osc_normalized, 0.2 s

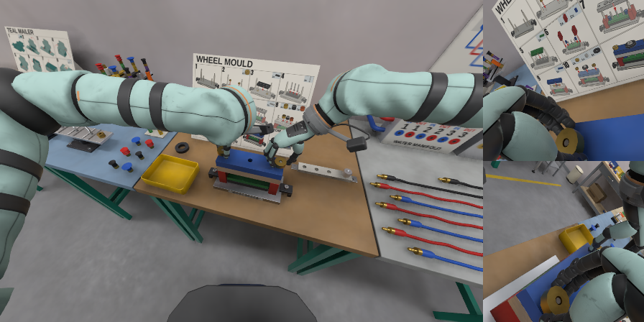R 443 -98 988, 0 0 -100, 1 100 0, 26, tips 13 20 104, 21 58 106, 5 58 106. L 485 52 986, 1 0 -100, -92 -40 -1, 27, tips 13 -19 105, 20 -58 105, 5 -59 105. Base. Head 1 39. Camera 181 -1 1303, 64 1 -77, 1 -100 0

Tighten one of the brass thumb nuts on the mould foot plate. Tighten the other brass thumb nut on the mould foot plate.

[0.000, 0.000, 0.000, -0.014, 0.011, -0.434, 0.79, 0.007, 0.046, -0.012, -0.005, -0.022, -0.008, 0.000, -0.023, -0.009, -0.005, -0.005, 0.000, -0.006, 0.009, -0.436, 0.83, 0.006, -0.062, -0.012, -0.004, 0.036, -0.006, 0.000, 0.028, -0.012, 0.000, 0.000, 0.000, 0.000, 0.000]
